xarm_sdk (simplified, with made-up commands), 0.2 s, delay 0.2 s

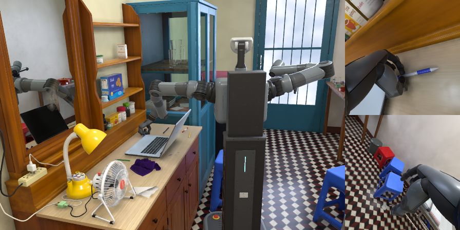R 446 -425 309, -1 0 -100, 15 -99 0, 52, tips 16 -1 124, 28 93 125, 6 43 74, -13 41 66. L 446 635 -2, 1 -1 -100, 30 -95 1, 0, tips 17 -35 107, 25 -54 108, 6 -44 68, -13 -40 60. Base. Camera -1584 302 741, 96 5 -28, 5 -100 -3
right.set_servo_cartesian([446.2, -424.7, 309.0, 179.8, 0.4, 8.4])
right.set_gripper_position(463)
right.move_thumb(16.3, -0.7, 123.7)
right.move_index(27.8, 92.9, 125.3)
right.move_middle(5.6, 43.5, 74.4)
right.move_ring(-13.2, 40.7, 66.4)
left.set_servo_cartesian([446.3, 635.2, -1.6, 179.2, -0.1, 17.4])
left.set_gripper_position(0)
left.move_thumb(17.3, -35.3, 106.8)
left.move_index(24.6, -54.1, 108.2)
left.move_middle(5.6, -44.1, 67.6)
left.move_ring(-13.3, -40.4, 59.8)
base.move(0.0, 0.0, 0.0)

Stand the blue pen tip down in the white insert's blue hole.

right.set_servo_cartesian([446.4, -424.3, 309.0, 179.8, 0.4, 8.4])
right.set_gripper_position(464)
right.move_thumb(16.4, -0.5, 123.7)
right.move_index(27.6, 93.3, 125.2)
right.move_middle(5.6, 43.5, 74.5)
right.move_ring(-13.3, 40.6, 65.8)
left.set_servo_cartesian([446.4, 635.2, 19.2, 179.2, 0.0, 17.3])
left.set_gripper_position(4)
left.move_thumb(18.3, -38.8, 105.7)
left.move_index(24.6, -50.6, 106.6)
left.move_middle(5.6, -44.1, 64.2)
left.move_ring(-13.2, -41.4, 57.8)
